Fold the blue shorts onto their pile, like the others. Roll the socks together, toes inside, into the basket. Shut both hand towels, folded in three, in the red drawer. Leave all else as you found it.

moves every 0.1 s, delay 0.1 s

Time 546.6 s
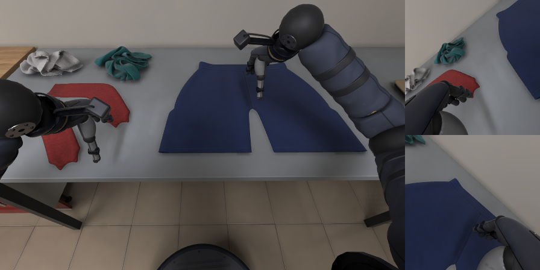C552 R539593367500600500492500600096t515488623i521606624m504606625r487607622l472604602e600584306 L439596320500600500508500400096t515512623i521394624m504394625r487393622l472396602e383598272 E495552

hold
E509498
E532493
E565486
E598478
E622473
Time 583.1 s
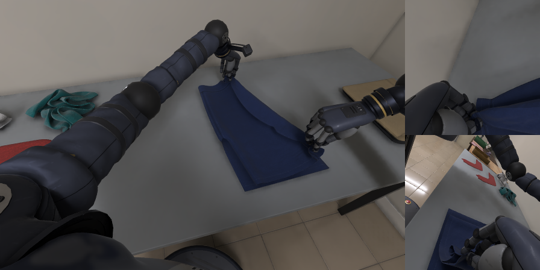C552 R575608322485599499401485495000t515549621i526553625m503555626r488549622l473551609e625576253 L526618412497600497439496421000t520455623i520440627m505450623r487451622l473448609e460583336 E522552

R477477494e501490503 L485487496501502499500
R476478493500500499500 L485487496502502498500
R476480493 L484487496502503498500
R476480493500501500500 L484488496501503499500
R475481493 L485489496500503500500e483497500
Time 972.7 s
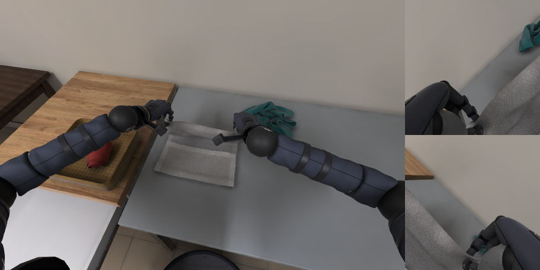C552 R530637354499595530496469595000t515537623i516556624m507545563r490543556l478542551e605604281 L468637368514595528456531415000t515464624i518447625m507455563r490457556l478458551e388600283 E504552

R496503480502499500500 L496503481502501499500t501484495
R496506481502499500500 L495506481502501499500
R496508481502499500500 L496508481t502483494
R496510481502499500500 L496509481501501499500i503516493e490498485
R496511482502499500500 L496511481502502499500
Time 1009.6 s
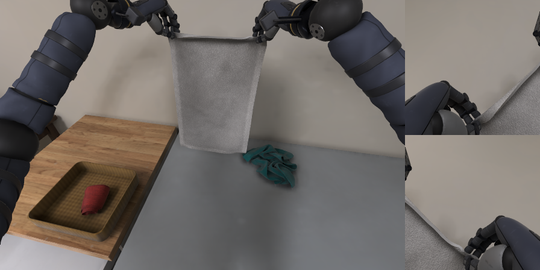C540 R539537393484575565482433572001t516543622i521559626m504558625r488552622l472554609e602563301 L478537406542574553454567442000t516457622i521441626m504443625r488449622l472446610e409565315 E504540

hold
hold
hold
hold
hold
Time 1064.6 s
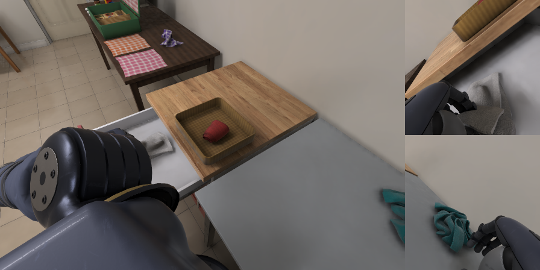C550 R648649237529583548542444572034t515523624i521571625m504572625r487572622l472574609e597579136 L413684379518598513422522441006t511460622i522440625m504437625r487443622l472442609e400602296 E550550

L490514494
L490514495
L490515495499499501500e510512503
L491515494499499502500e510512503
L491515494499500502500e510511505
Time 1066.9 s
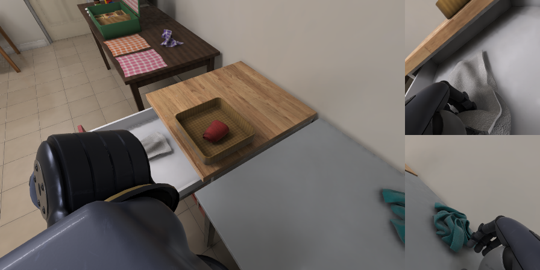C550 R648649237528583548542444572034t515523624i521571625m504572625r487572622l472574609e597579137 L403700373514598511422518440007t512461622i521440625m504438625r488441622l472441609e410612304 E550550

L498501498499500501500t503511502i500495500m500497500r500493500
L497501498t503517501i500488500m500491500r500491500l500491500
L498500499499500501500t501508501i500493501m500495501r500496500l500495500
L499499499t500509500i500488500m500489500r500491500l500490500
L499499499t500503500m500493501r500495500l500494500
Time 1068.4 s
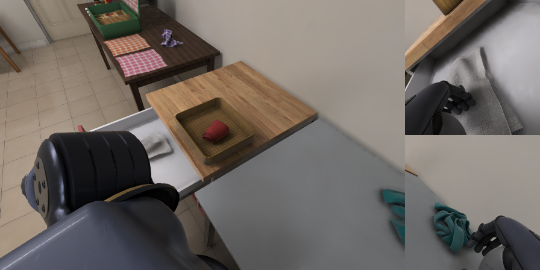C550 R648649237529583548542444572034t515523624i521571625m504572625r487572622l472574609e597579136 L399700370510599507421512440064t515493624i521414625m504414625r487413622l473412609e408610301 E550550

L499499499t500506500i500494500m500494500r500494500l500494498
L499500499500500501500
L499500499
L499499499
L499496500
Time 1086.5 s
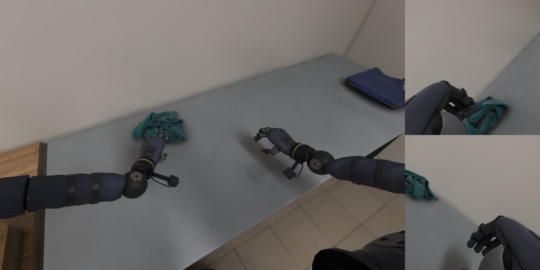C548 R558650368469583546454444569034t515523624i521571625m504572625r487572622l472574609e627580279 L468647362509580559488560421033t515477624i521429625m504429625r488429622l473427609e395586283 E485548

L518514519e526512513
L515510516502499500500e522508511
L510507510
L505504505
hold
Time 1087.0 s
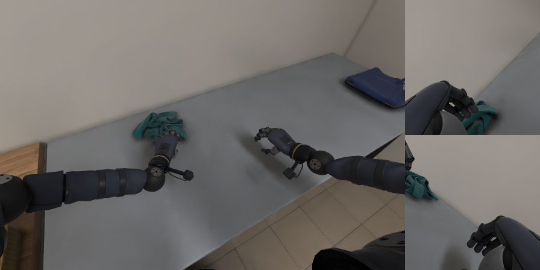C548 R558650368468583546454444569034t515523624i521571625m504572625r487572622l472574609e627580279 L474652370508579561489562422032t515477624i521430625m504429625r488429622l473427609e405591287 E485548

hold
hold
E502500
E517502
E540506
E558508
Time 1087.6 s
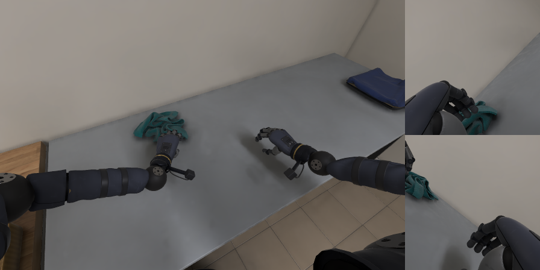C548 R560650367469583547455444569034t515523624i521571625m504572625r487572622l472574609e628580277 L477652370509579561488562422032t515477624i521430625m504429625r488429622l473427609e406591289 E486548

E556508
hold
hold
hold
hold
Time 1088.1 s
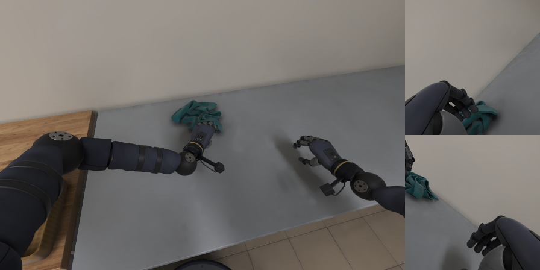C550 R591649349481583553473444578034t515523624i521571625m504572625r487572622l472574609e635579246 L510652372524579557470562427032t515477624i521430625m504429625r488429622l473427609e422590310 E500550

hold
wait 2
L502501501500499500500
L504503502500498500500
L506504503500497500500
L507505504501497500500
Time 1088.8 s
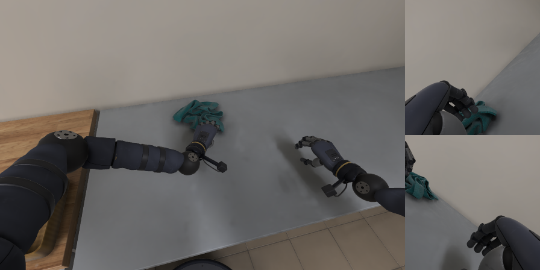C550 R591649349481583553473444578034t515523624i521571625m504572625r487572622l472574609e635579245 L512653372523579557471562427032t515477624i521430625m504429625r488429622l473427609e425592310 E500550

L508505505501497499500
L508506507501496499500
L508506507501496500500
L507505508501496500500
L506505508501496500500
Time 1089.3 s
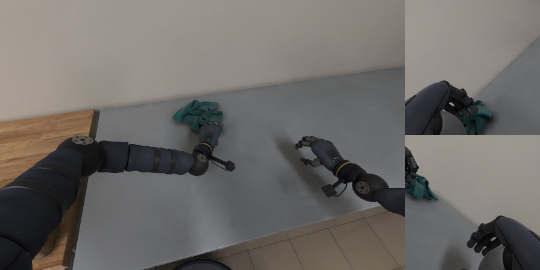C550 R591649349481583553473444578034t515523624i521571625m504572625r487572622l472574609e635579245 L516656376519578560476563426032t515477624i521430625m504429625r488429622l473427609e433596309 E500550

L506506508501496500500
L506505508501496500500e517503499
L505504508501496500500e516502500
L504505509500496500500
L503505509500496500500
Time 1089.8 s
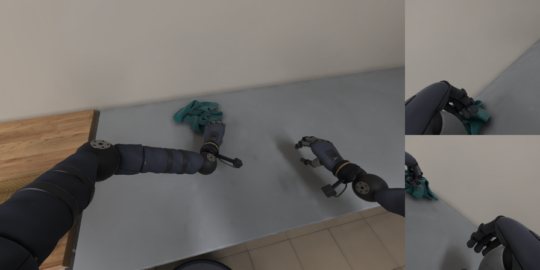C550 R591650349481583553473444578034t515523624i521571625m504572625r487572622l472574609e635579245 L519659381515577562482564425032t515477624i521430625m504429625r488429622l473427609e442599309 E500550

L503504510500496500500
L502504511500497500500
L501502512500498500500
L502501511
L502501510500499500500
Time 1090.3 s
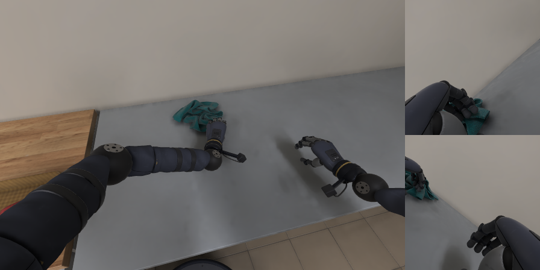C550 R591649349481583553473444578034t515523624i521571625m504572625r487572622l472574609e635579245 L520661387511577563486564424032t515477624i521430625m504429625r488429622l473427609e448600308 E500550

L502500509
L501500508
L500500506
L500500503
hold
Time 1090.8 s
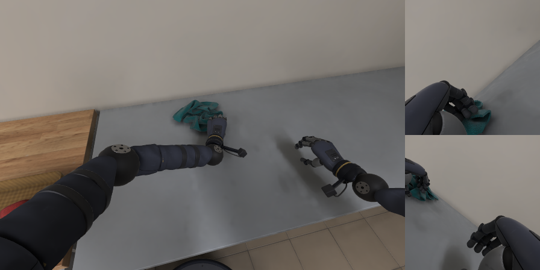C550 R591649349481583553473444578034t515523624i521571625m504572625r487572622l472574609e635579245 L521661391511577563487564424032t515477624i521430625m504429625r488429622l473427609e451600307 E500550

hold
hold
L500499499502500499500e500505497
L500497499505499499500i500499500r500499500l500499500e500509494
L500496498507498499500
L501496498509498499500t500501500m500499500e505513490
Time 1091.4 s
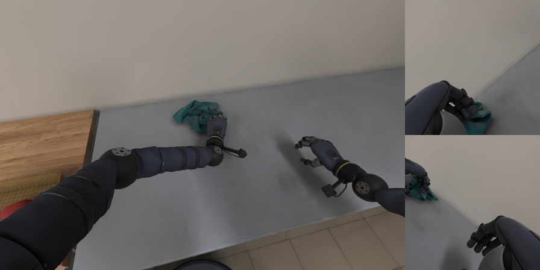C550 R591650349481583553473444578034t515523624i521571625m504572625r487572622l472574609e635579245 L521660391511574567488568427033t515477624i521429625m504429625r488429622l473427609e452603306 E500550

L502498499510498499500e509516487
L502500501509497498500
L504500504507497499500e520509489
L505500506505497500500e521507490
L504501504
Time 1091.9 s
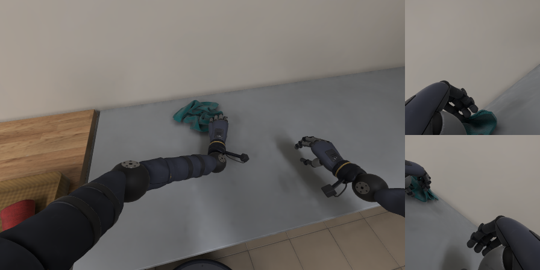C550 R591650349481583553473444578034t515523624i521571625m504572625r487572622l472574609e635579245 L523659392509563578493578438034t515478624i521429625m504428625r488428622l473426609e460609299 E500550

hold
hold
hold
L500498501498501500500
L502496503496502500500
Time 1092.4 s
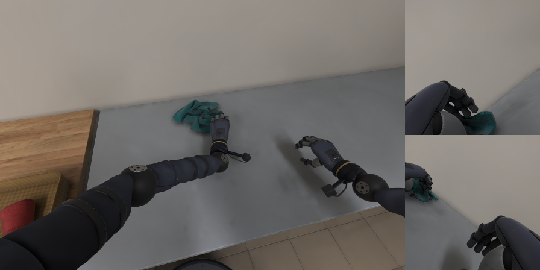C550 R591649349481583553473444578034t515523624i521571625m504572625r487572622l472574609e635579245 L523659393508562578493579438034t515478624i521429625m504428625r488428622l473426609e461609299 E500550

L503494506493503501500
L503493508491504501500
L503493508489505502500
L503494508488506502500
L502495509488506502500
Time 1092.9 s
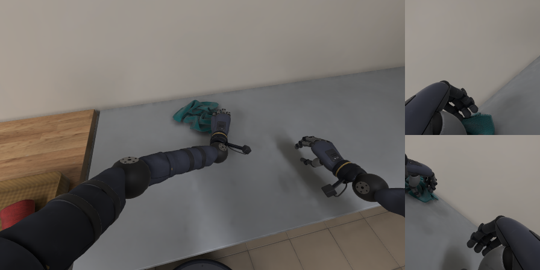C550 R591649349481583553473444578034t515523624i521571625m504572625r487572622l472574609e635579245 L525656396512574566487567427034t515478624i521429625m504428625r488428622l473426609e456604304 E500550

L501496509488505502500
L500497506489504502500
L500499504491503502500
L500505502494503502500
L500508501496502501500
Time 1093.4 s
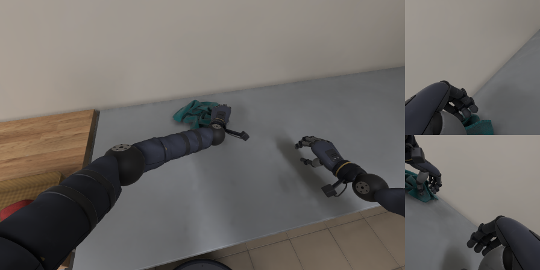C550 R591649349481583553473444578034t515523624i521571625m504572625r487572622l472574609e635579245 L526656399513586549478551417034t515478624i521429625m504428625r488428622l473426609e455599308 E500550

L500509500496501501500
L500507499
L500503499
hold
L500500500
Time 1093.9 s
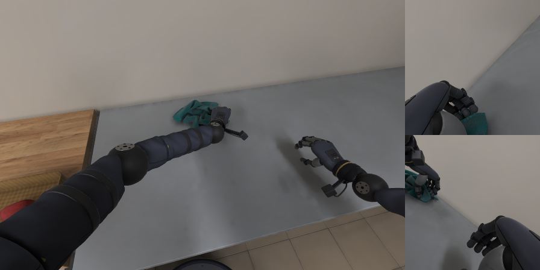C550 R591649349481583553473444578034t515523624i521571625m504572625r487572622l472574609e635579245 L526659399513588545476547415034t515478624i521429625m504428625r488428622l473426609e457599307 E500550

hold
L500500500499500500500
L499501501496500501500
L499502502493500502500
L500503502492500502500
L500502502492500502500t500497500i500503500m500503500r500503500l500503500
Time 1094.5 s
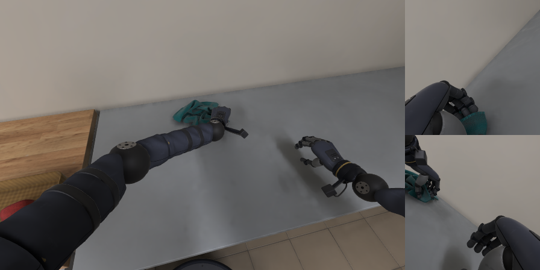C550 R591649349481583553473444578034t515523624i521571625m504572625r487572622l472574609e635579245 L526661399511591539475540412034t515478624i521429625m504428625r488428622l473426609e460597308 E500550

L500502502492500503500t501495500i500502500m500501500r500505500l500505500
L500502501493500503500t500497500i500502500m500503500r500502500l500502500
L500500500496500501500t500495499i500502499r500505500l500505500
Lt500501500i500499500m500501500r500500499l500500499
Li500500501r500499500l500499500
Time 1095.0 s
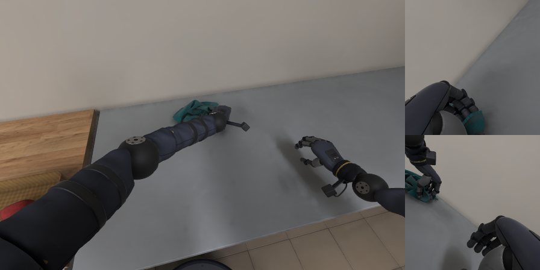C550 R591649349481583553473444578034t515523624i521571625m504572625r487572622l472574609e635579245 L526662400508596528474529408027t515473624i521432625m504431625r488432622l472430609e464594308 E500550

Lt500499501i500502501m500503500r500501500l500501500
L500500500t500498500i500501500m500501500r500503500l500504500
Lt501491498i500504498m500503499r500505500l500505500
Lt500497500i500503500m500501500r500504500l500504500
Lt500494499i500505500m500502500r500503500l500503500
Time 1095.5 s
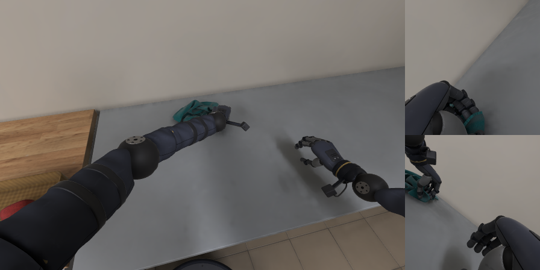C550 R591649349481583553473444578034t515523624i521571625m504572625r487572622l472574609e635579245 L525661400508596528474529408020t516469623i521434625m504434625r488436622l472435609e464594308 E500550

Lt499501501i500502501m500503501r499500500l501500500
Lt500498500i500501500m500501500r500502500l500502500
Lt500492498i500504499m500503499r500503500l500502500
Lt500499500i500502500m500501500r500504500l500504500
Lt500496499i500504499m500503499r500503500
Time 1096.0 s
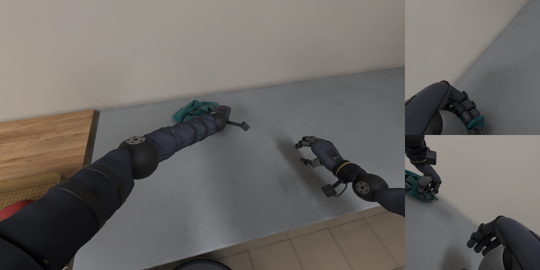C550 R591649349481583553473444578034t515523624i521571625m504572625r487572622l472574609e635579245 L526662400508596528474529408010t515463623i521439625m504437625r487441622l472439609e464594308 E500550

Lt500504501i500499500m500499500r500501500l500501500
Lt500497499i500502499m500501499r500501500l500501500
Lt501491497i500505498m500502499
Lt501486495i500507498m500504499
hold
Lt501492497
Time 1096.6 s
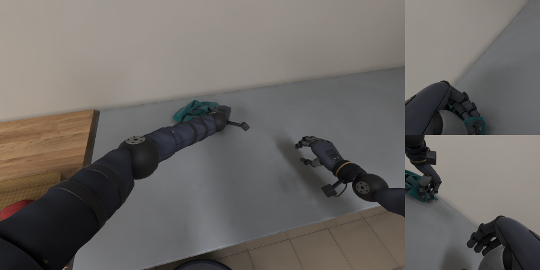C550 R591649349481583553473444578034t515523624i521571625m504572625r487572622l472574609e635579245 L526662400508596528474529408002t516459622i521442624m504440624r487443622l472441609e464594308 E500550

Li499506499m500501500r500501500l500501500
Lt501492497m500501500
Lr500501500l500501500
Lt501491497i500506498m500502500r500501500l500501500
Li500507498r500501500l500501500
Lt501490497r500501500l500501500
Lm500502500r500502500l500501500
Lt501490496i500508497l500502500
Lt501490496
Lt501489496i499509497m500502499r500501500
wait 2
L500496499r500501500l500501500
L499492499m501503499
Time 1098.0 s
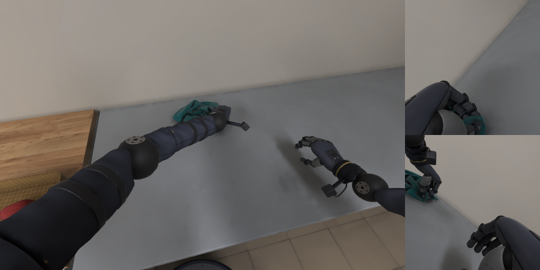C550 R591649349481583553473444578034t515523624i521571625m504572625r487572622l472574609e635579245 L526661400508596528474529408000t515457622i521442625m504443624r487447622l472445609e463594309 E500550

L498487498e487492507
L497484497
L496482497
L496483497501500500500
L496482497502500499500t502489496
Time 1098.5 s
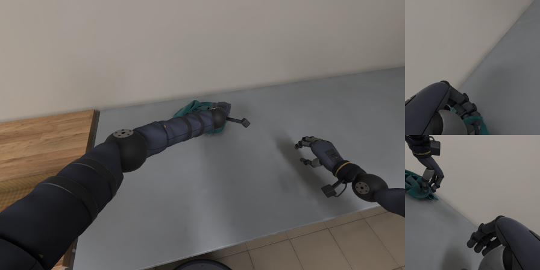C550 R591650349481583553473444578034t515523624i521571625m504572625r487572622l472574609e635579245 L524654398508595529474530408000t515457622i521442625m505443624r487447622l472445609e455591312 E500550

L495483496502500499500
L494483495502500500500
L494483495502500500500i500510497
L494483496502500499500
L493483496502500499500e484492504
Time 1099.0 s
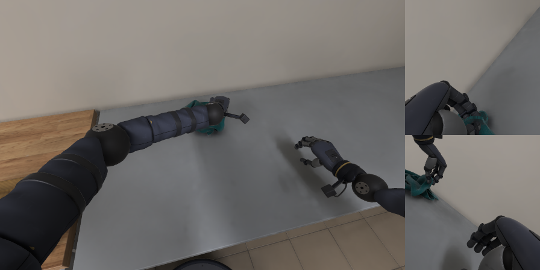C550 R591650349481583553473444578034t515523624i521571625m504572625r487572622l472574609e635579245 L522645396509594532475533409000t515457622i521442625m505443624r487447622l472445609e447589314 E500550

L493484495502500499500r500501500
L493485495l500501500
L493488496501500500500
L495492497
L498496498
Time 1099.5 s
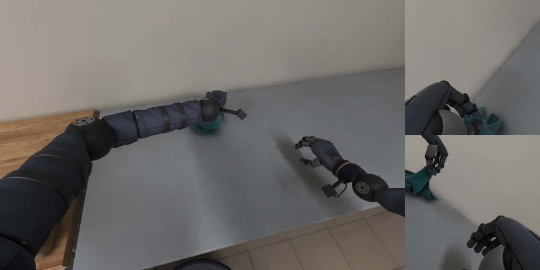C550 R591649349481583553473444578034t515523624i521571625m504572625r487572622l472574609e635579245 L518636394510593536475537411000t515457622i522443626m505443624r487448622l472446609e437585315 E500550

hold
hold
hold
hold
hold
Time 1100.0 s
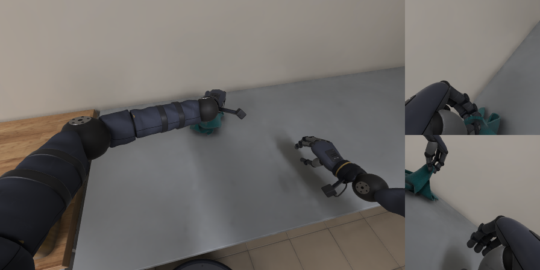C550 R591650349481583553473444578034t515523624i521571625m504572625r487572622l472574609e635579245 L518636394510593536475537410000t515457622i522443626m505443624r487448622l472446609e437585315 E500550

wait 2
L499493501501501500500
L498485502502501499500
L496477503502500499500
L495472504503500499500e492485504
L495467504503501499500
